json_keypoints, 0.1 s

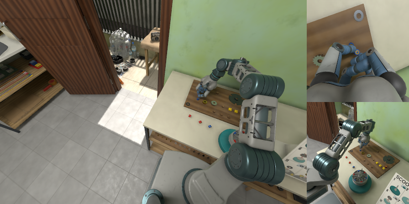R 641 107 858, -11 23 -97, 90 43 0, 13, tips 0 -20 157, -15 0 130, 0 12 157, 23 0 97. Base. Camera 4 192 1543, 51 23 -83, 41 -91 0
{"arm": {"points": [654.3, 78.9, 974.4, 625.6, 99.6, 858.5, 655.7, 114.0, 858.4], "thumb": [0.0, -20.2, 157.4], "index": [-14.7, 0.0, 129.8], "middle": [0.0, 12.1, 157.2], "ring": [22.6, 0.0, 97.0]}, "base": [0.0, 0.0, 0.000]}

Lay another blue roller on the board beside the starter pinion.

{"arm": {"points": [651.7, 89.6, 976.9, 644.1, 82.4, 856.9, 662.3, 91.1, 856.9], "thumb": [0.0, -15.6, 155.4], "index": [-16.9, 0.0, 126.7], "middle": [0.0, 4.3, 153.1], "ring": [23.4, 0.0, 98.9]}}
